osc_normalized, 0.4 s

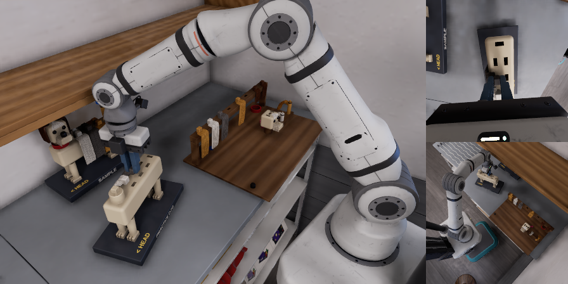R 558 299 179, 0 0 -100, -88 -47 0, 13. Base. Camera -21 564 699, 58 -56 -60, -71 -71 -2

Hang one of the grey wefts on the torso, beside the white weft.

[0.002, 0.000, -0.003, 0.000, 0.000, 0.000, 0.49, 0.000, 0.000, 0.000]
